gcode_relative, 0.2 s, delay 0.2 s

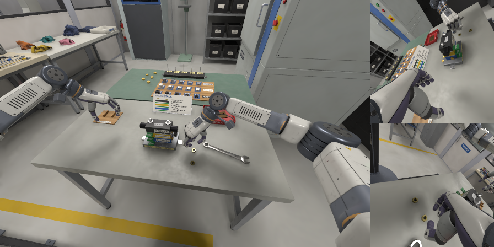R 517 -61 43, 0 0 -100, -34 94 0, 16, tips 17 25 106, 17 69 107, 6 44 74, -10 40 66, -21 39 60. L 634 332 129, 1 0 -100, -42 91 0, 71, tips 15 -4 125, 21 -89 126, 4 -89 126, -12 -90 122, -28 -92 108. Base. Head -2 43. Camera 132 -3 533, 73 -3 -68, -4 -100 0

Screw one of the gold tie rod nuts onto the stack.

T1 G91 G1 X-1.9 Y-10.4 Z-0.5 A0.0 B0.0 C0.5 S15.6
T2 G91 G1 X-3.2 Y-9.6 Z0.0 A0.1 B0.0 C0.5 S71.1
M100 (base) 1.5 11.6 -0.2
